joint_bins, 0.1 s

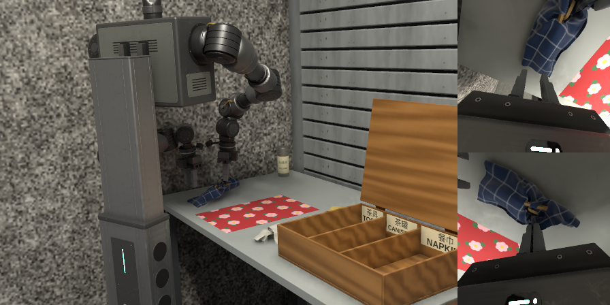R joints 66 -5 -110 71 -61 -14 55, 438 32 87, -3 8 -100, 94 34 0, 2. L joints -11 -5 -13 112 -40 -101 41, 319 116 84, 7 -1 -100, -17 -99 0, 28. Torso joints 943. Base. Camera -1256 -1229 639, 79 58 -21, 58 -81 -6

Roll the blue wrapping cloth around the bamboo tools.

128 128 128 128 128 128 128 0 128 128 127 127 128 129 128 65 128 128 128 128
